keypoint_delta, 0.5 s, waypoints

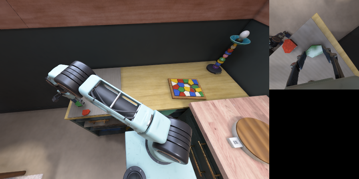R -446 680 359, 0 100 0, -95 0 32, 70. Base. Head -6 54. Camera 1540, 0 81 58, 100 0 0

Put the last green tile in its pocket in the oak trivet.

R508479501491500501508500498 E500499
